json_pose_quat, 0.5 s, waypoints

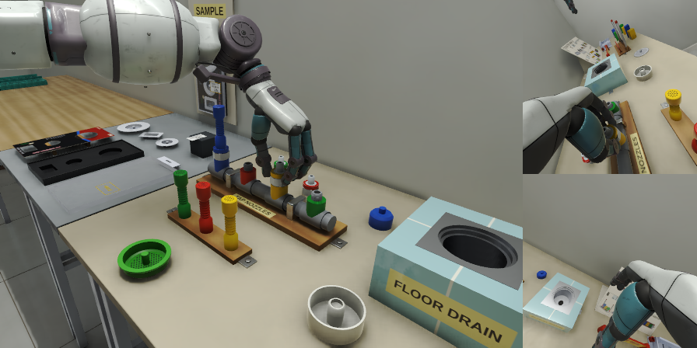R 694 0 356, 0 0 -100, 100 0 0, 119, tips 21 -14 152, 30 130 154, 6 130 155. L 721 462 96, 0 1 -100, -30 95 1, 27, tips 24 -33 153, 34 -80 154, 9 -81 155. Base. Camera 311 22 379, 57 69 -43, 77 -64 0
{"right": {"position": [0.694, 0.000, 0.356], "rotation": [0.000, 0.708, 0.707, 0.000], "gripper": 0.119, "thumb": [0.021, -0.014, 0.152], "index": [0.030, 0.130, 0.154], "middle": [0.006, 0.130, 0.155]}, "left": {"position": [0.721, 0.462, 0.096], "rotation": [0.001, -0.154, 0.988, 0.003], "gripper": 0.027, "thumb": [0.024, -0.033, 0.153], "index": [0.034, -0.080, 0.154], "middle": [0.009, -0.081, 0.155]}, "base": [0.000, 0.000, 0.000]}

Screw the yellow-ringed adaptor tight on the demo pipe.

{"right": {"position": [0.694, 0.000, 0.355]}, "left": {"position": [0.722, 0.460, 0.096], "rotation": [-0.007, 0.273, 0.962, 0.003], "gripper": 0.009, "thumb": [0.018, -0.060, 0.145], "index": [0.032, -0.068, 0.151], "middle": [0.009, -0.069, 0.151]}}
